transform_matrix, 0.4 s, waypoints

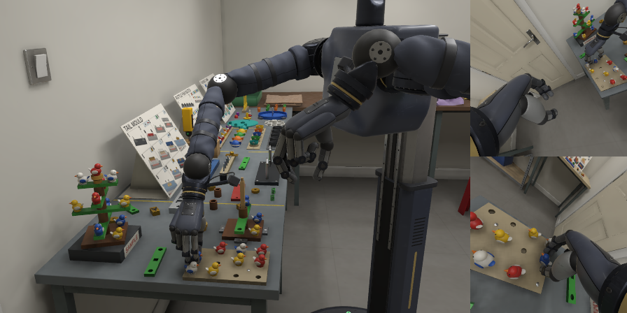R 565 75 832, -1 0 -100, 49 87 0, 27, tips 15 26 124, 23 68 125, 7 68 125, -10 41 66, -21 39 60. L 420 370 1131, 0 0 -100, -96 29 0, 28, tips 14 -25 125, 23 -68 125, 6 -68 125, -10 -40 66, -21 -39 60. Base. Camera 717 947 1374, -28 -91 -31, -95 30 -3
right matrix: -0.869 0.494 -0.006 0.565 0.494 0.869 0.001 0.075 0.006 -0.002 -1.000 0.832; gripper: 0.027; thumb: 0.015 0.026 0.124; index: 0.023 0.068 0.125; middle: 0.007 0.068 0.125; ring: -0.010 0.041 0.066; little: -0.021 0.039 0.060
left matrix: -0.294 -0.956 -0.005 0.420 -0.956 0.294 -0.002 0.370 0.003 0.004 -1.000 1.131; gripper: 0.028; thumb: 0.014 -0.025 0.125; index: 0.023 -0.068 0.125; middle: 0.006 -0.068 0.125; ring: -0.010 -0.040 0.066; little: -0.021 -0.039 0.060
base: 0.000 0.000 0.000

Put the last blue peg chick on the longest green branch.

right matrix: -0.870 0.493 -0.004 0.565 0.493 0.870 0.002 0.076 0.004 0.000 -1.000 0.827; gripper: 0.025; thumb: 0.015 0.028 0.124; index: 0.024 0.066 0.125; middle: 0.007 0.066 0.125; little: -0.021 0.039 0.059
left matrix: -0.294 -0.956 -0.007 0.420 -0.956 0.294 -0.002 0.370 0.004 0.006 -1.000 1.132; thumb: 0.014 -0.026 0.125; index: 0.024 -0.068 0.126; middle: 0.006 -0.067 0.125; little: -0.022 -0.039 0.059
